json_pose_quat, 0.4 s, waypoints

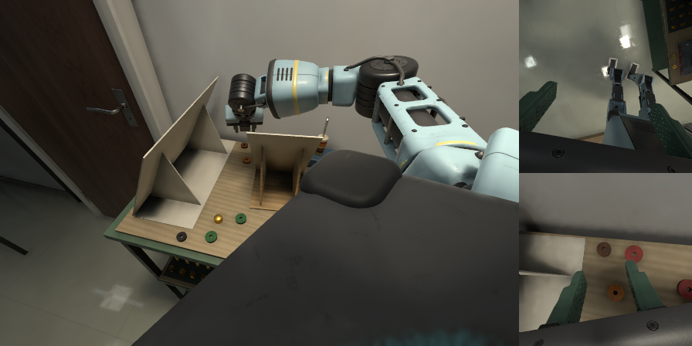R 586 -472 139, 40 -35 -85, -66 -75 0, 47. L 260 240 388, 0 0 -100, 0 -100 0, 110. Base. Head -46 46. Camera 114 -58 557, 49 -50 -71, -72 -70 0
{"right": {"position": [0.586, -0.472, 0.139], "rotation": [0.097, 0.899, -0.340, 0.260], "gripper": 0.047}, "left": {"position": [0.260, 0.240, 0.388], "rotation": [0.000, 1.000, 0.000, 0.000], "gripper": 0.110}, "base": [0.000, 0.000, 0.000], "head": [-0.800, 0.795]}

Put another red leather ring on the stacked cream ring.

{"right": {"position": [0.588, -0.542, 0.051], "rotation": [0.119, 0.867, -0.415, 0.250]}}
